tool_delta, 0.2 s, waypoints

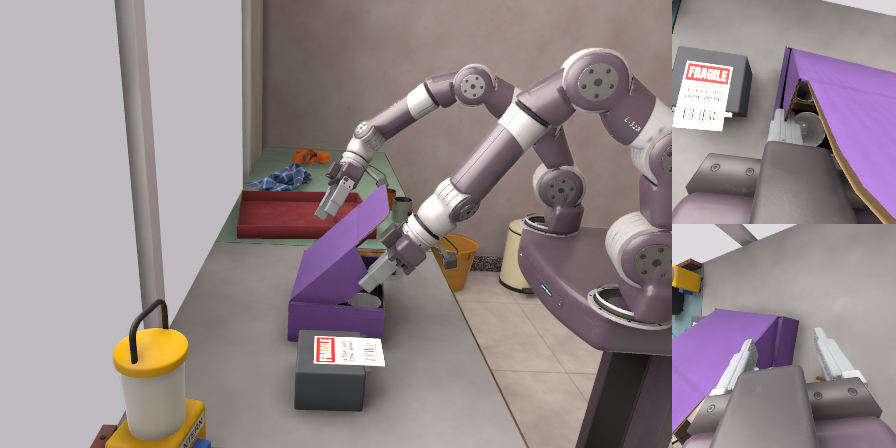R 1 402 1135, -43 74 -51, -27 43 86, 78. L 85 430 837, -63 78 3, 4 -1 100, 2. Base. Camera 566, 2 36 93, 100 -6 0

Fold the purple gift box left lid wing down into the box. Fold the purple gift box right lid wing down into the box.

R519482534516489501506 L500500500500501500498 B500500500
